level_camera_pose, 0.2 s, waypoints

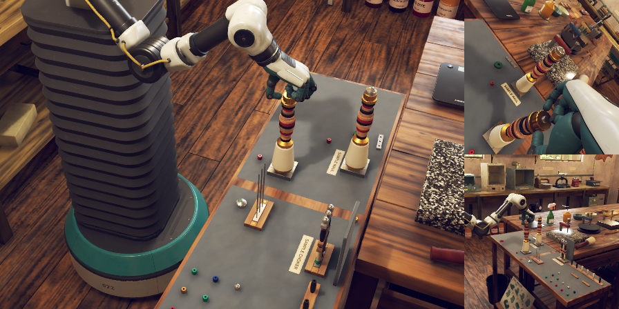R 142 809 1071, -1 100 -1, 100 0 -3, 20, tips 17 22 106, 17 72 108, 7 43 73, -10 40 64, -21 39 58. Base. Camera 1895, 1 67 74, 100 -1 0
R535702518499600499600500497020t500500500i500500500m500500500r500500500l500500500 B500500500

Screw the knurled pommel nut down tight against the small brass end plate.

R536702518500600500558500581013t500504500i500494500m500500501r500500501 B501500500
